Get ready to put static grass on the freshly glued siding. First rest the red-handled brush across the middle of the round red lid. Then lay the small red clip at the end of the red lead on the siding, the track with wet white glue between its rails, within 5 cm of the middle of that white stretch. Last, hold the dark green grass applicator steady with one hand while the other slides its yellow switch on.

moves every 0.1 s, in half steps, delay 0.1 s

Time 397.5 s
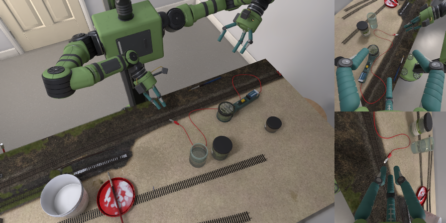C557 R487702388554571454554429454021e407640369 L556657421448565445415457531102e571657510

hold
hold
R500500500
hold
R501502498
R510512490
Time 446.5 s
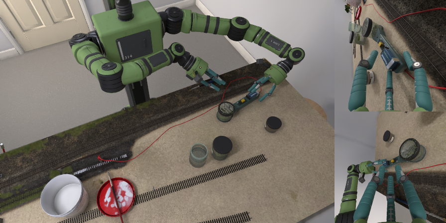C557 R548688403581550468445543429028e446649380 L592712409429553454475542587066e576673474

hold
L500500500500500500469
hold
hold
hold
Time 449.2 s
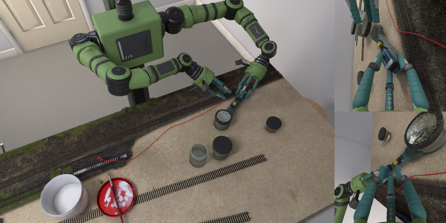C557 R555699400581550468445543429028e451656382 L578712409448553433448542574040e573666506

R512506494 L500500500
R526514489
R541526483
R547532481
R545534481500502500500
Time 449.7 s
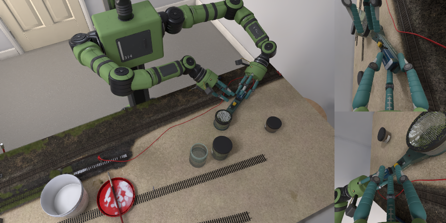C557 R561703398580550468445543429028e454660385 L578712409448553433448542574040e573666506

R535534487
R522528491
R512524497
R505514496
hold
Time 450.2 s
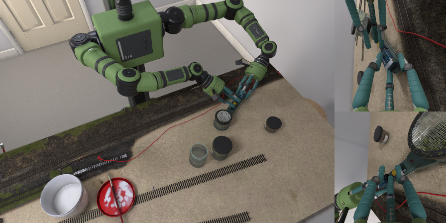C557 R567708396580550467444543429028e458664388 L578712409449553433447542574040e573666506

hold
hold
R500506497502500501496
R496504495
R493504490
R490504487e492494491
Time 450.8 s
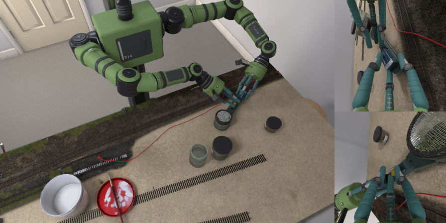C557 R566709395580550467444543429024e458665388 L578712409449553433447543574040e573666506

R486502482
R486502479
hold
hold
R494504488499502502500
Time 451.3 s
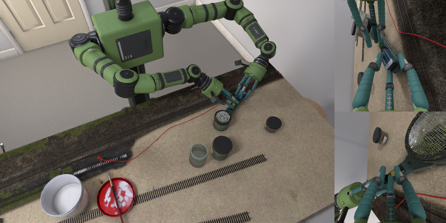C557 R565708394581550469445544429024e456664386 L577712409448553433448543574040e573667506

hold
hold
R500502497499502502504
R500496500
R495482504
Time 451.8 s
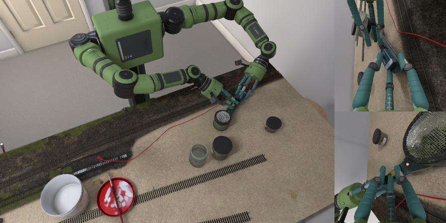C557 R564708393581549468445544429026e455664385 L578712409448553433448543574040e573667506

R487466508
R468446513
R453438519e469448479
R443440522
R446450522
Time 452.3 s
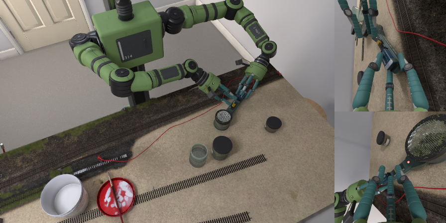C557 R560701395580550467444543429028e452658383 L578712409448553433448542574040e573667506

R463470515
hold
hold
hold
R514512498502504501500
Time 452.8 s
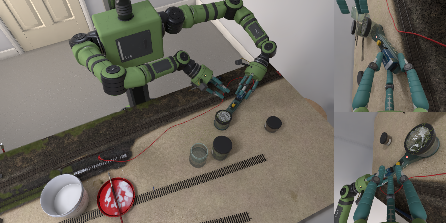C557 R553694398580550467444543429028e448653381 L578712409448553433447542574040e573667506

R528526493502510504500
R546542490502516507500
R555550487502518507500
R552552487504516505500
R541548489502514504500
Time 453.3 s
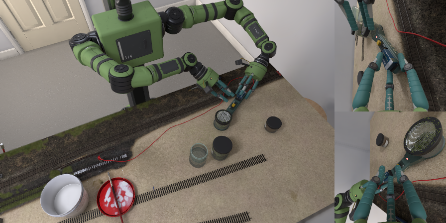C557 R559700396576553462438542434028e455657386 L578712409448553433447542574040e573667506

R527540491
R515532494
R506518495
R501508498
hold
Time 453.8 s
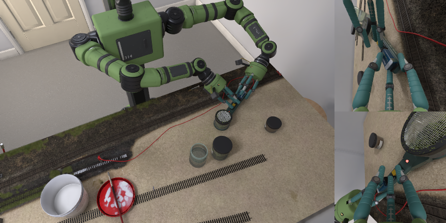C557 R566708394573555458433542439028e461663392 L578712409448553433448542574040e573667506

hold
R496502495500500500496
R494502491
R490504487e490492490
R488502483
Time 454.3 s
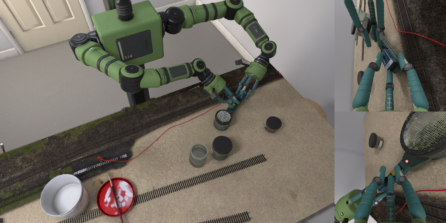C557 R565708394573554458433542439024e461663391 L578712409449553433447542574040e573667506

R488502483
R489502484
hold
hold
hold
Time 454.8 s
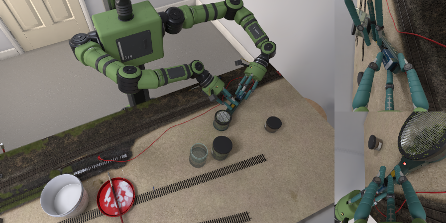C557 R564708392573554459434543438025e459662389 L578712409448553433447543574040e573667506

R500500497499502502504
R503496502
R501486506
R498474509
R490458510
R486454509
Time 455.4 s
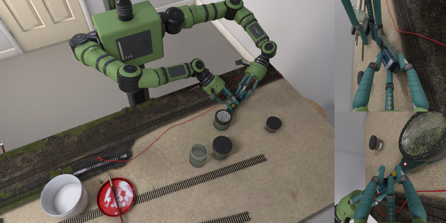C557 R564706393573554458433542439029e459660390 L578712409448553433448542574040e573667506

R487466508
hold
R499498502
hold
hold
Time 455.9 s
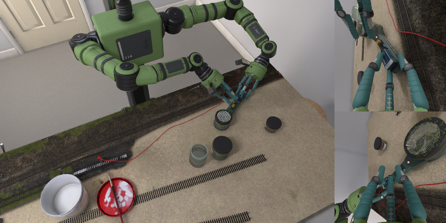C557 R562700394573554458433542439029e458657389 L578712409448553433447542574040e573667506

R486484509500500500523 L498500499500500500526
R469468517 L500498500
R449446527 L502492501
R435438529e466448479 L502484504
R422430526e455438476 L505474506
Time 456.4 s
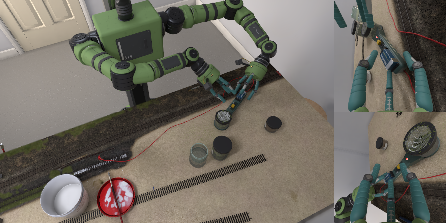C557 R556694397573554458433542439052e455654387 L578712409448553433448542574066e573667506

R411430518502502501500e445442470 L506466509
R400436499502504504500e432452464 L509458514500498500500
R392446483e420460459 L513452520
R389458464502504504500e407466457 L518448526503496500500
R391466452502506504500e397472457 L523446533504494498500
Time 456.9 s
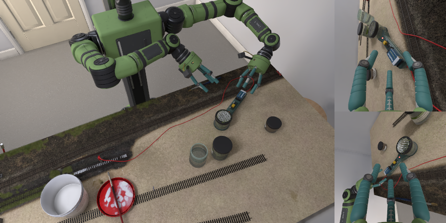C557 R535680398571556458432542440052e442642380 L580703412449553432447542573066e572665509

R392474443504506505500e392482460 L530446540504492498500
R392474440504506505500e385486466 L533448545502492497500
R392476440504506505500e379490471 L536450548501492498500
R391476442504506505500 L535452547503492500500
R391476442504506505500 L532452544503492500500e493500520
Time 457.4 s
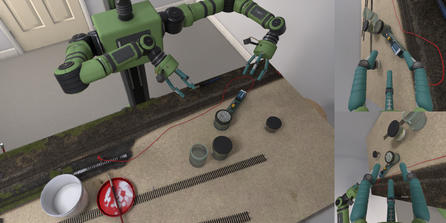C557 R509673385568559456428541444052e413638370 L588690423454556431443541571066e569662516

R392476440504504505500 L529456542504492498500
R394478442504504505500 L527460538502494497500
R395478443504506505500 L526464535502494497500
R403480449e389512521 L524466531501494498500
R415480453502504504500e401510525 L521470529503494500500
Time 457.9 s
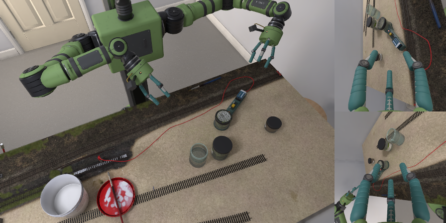C557 R487669374564562455425540447052e390640370 L594682430459558430440541569066e568662518

R427484460502504504500e418510525 L516476525503496500500
R438486466 L514480521503496500500
R451490472 L513484515
R463492479500502503500 L510486513500498500500
R478496489 L507490508
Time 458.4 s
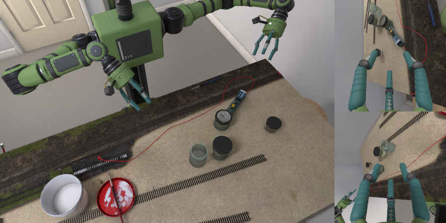C557 R472665365562564455423539449052e369643376 L597676436461559429438540567066e567661519

hold
hold
hold
hold
hold
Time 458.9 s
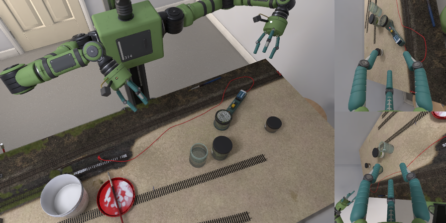C557 R471665365561564454423538450052e369644376 L598676436461559429438540567066e567661519

hold
R500500500
hold
hold
hold
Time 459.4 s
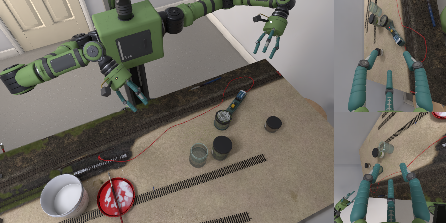C557 R471665365561564454423538450052e369643376 L598676436461559429438540567066e567661519

done
